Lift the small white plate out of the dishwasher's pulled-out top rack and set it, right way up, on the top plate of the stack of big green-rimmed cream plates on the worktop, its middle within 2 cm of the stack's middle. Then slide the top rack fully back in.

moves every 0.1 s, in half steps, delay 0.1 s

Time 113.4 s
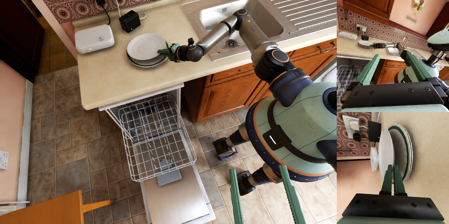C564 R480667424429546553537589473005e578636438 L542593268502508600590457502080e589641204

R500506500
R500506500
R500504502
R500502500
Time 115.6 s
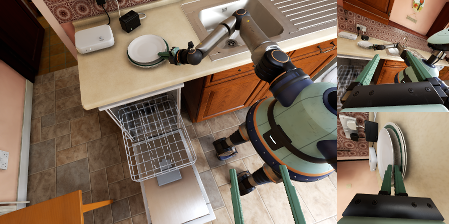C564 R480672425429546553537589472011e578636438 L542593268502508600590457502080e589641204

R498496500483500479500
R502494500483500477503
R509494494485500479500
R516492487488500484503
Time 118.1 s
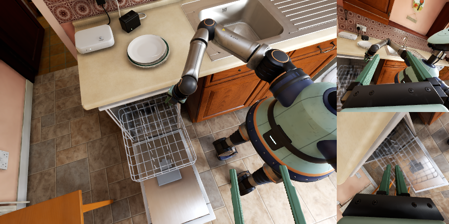C564 R492687355465591521581541458012e535628411 L542593268502508600590457502080e589641204

R498566413497498496500
R500566414e461520422
R502570414498498498500
R501570416498498498500
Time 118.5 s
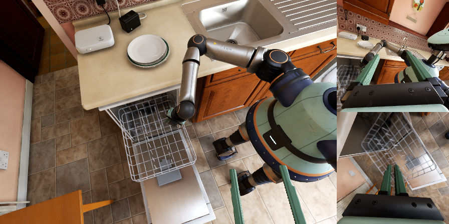C564 R491702336467593519583538458008e525632393 L542593268502508600590457502080e589641204

R503572418498498498503
R504572420498498500503
R506574421496498501490
R506576423496498501500
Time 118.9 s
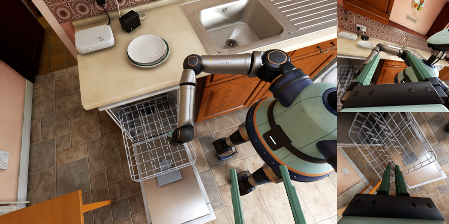C564 R492718317468593518583537459011e521641374 L542593268502508600590457502080e589641204

R508578423496496501500e509544418
R511580424496496501500
R509580427496496503500
R510582430495496503500
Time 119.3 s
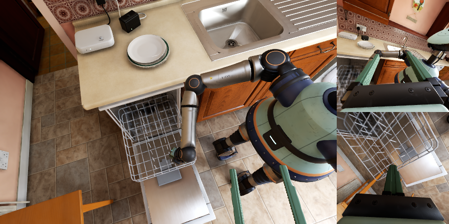C564 R494735300468593515584536459000e523652357 L542593268502508600590457502080e589641204

R513584434493496504500
R512586438492494502500
R511586447490494502500
R511584463489494504500
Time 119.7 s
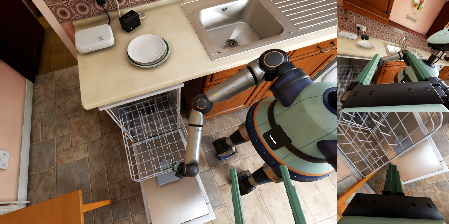C564 R497754285466594510585535460000e532664340 L542593268502508600590457502080e589641204

R506576480489492504500
R498554498492494502500
R496534511
R496516509496498501500
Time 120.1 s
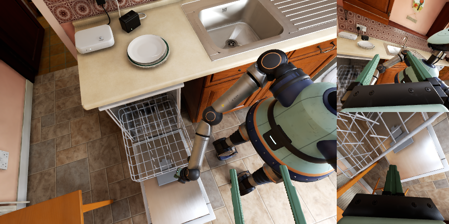C564 R498770280464593502586534462000e542674334 L542593268502508600590457502080e589641204

R499506504
R498500502500500500500
hold
hold
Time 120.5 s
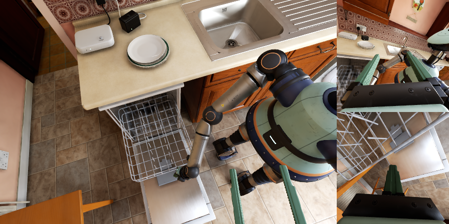C564 R498772282464593501586534462000e542675335 L542593268502508600590457502080e589641204

R497500513502500502500e493492504
R492500528506500501500
R488500539509500502500
R487500546509500502500
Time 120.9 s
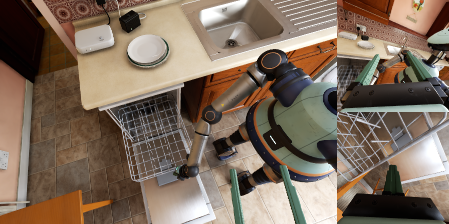C564 R497772285464593503586535463000e541674336 L542593268502508600590457502080e589641204

R482498559511500502500
R474498579515502505500
R470498592518502506500
R468498601519502504500e477490544
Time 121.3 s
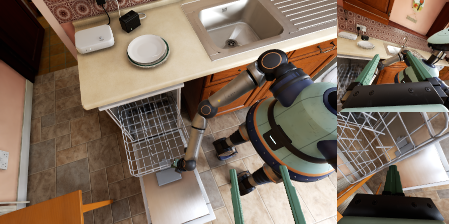C564 R493772297461592511585540465000e536673343 L542593267502508600590457502080e589641204

R467498607521502504500e478488543
R469498605522500506500e484492540
R468498603522500506500e490494539
R468498603522500506500e491496537
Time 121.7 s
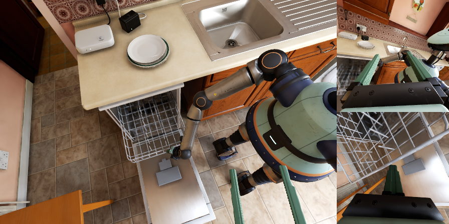C564 R486772320458587525583548472000e532671353 L542593267502508600590457502080e589641204

R469498605520500506500e491496537
R470498602519502504500
R469498605521502504500
R468496603522500506500
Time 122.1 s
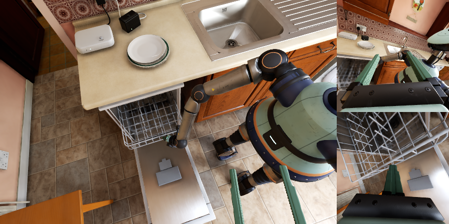C564 R479772342455581538581555479000e530670361 L542593268502508600590457502080e589641204

R468496603520500506500
R470496600520502506500
R471496596520502506500
R472496590517500505500
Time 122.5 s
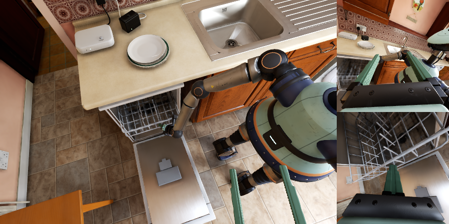C564 R472771365452572550578561488000e531672367 L542593268502508600590457502080e589641204

R474496581515500503500
R478498570515500503500
R483498557513500503500
R487498544509500502500
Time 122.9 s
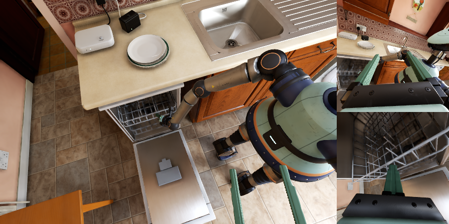C564 R466771384450564559577564496000e534675370 L542593268502508600590457502080e589641204

R489498533507500503500
R493498524505500503500
R496500511
hold
